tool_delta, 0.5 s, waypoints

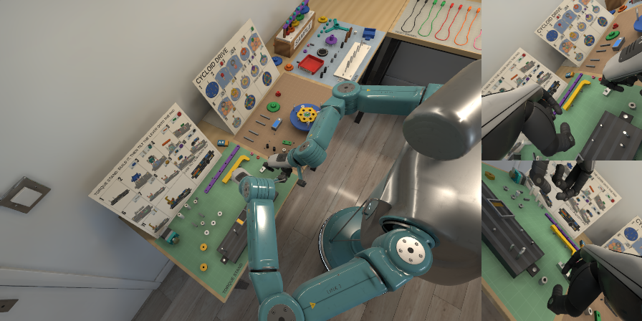R 30 873 410, 0 100 1, -91 -1 42, 14, tips 17 26 106, 17 67 107, 6 43 74. L -86 791 323, 0 100 0, 63 0 -78, 10, tips 17 -29 106, 18 -65 107, 6 -43 74. Base. Camera 916, -11 87 47, 99 13 0

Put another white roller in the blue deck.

R515501536500501501501t500500500i500500500m500500500 L500500500500500500499t500500500i500500500m500500499 B500500500
